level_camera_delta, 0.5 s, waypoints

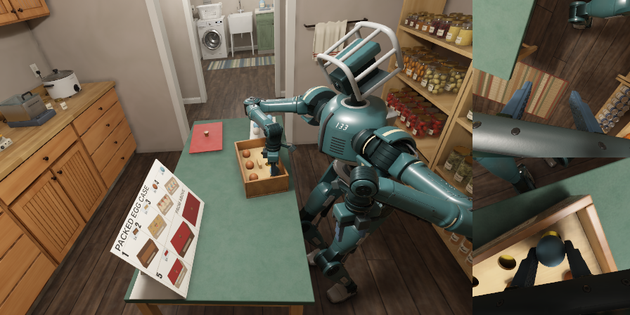R 93 758 929, -1 100 0, -13 0 -99, 41. L 268 660 482, 0 100 0, 99 0 14, 60. Base. Camera 839, -6 58 81, 99 10 0

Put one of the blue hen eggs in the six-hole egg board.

R500526501500500501514 L500500500 B500500500
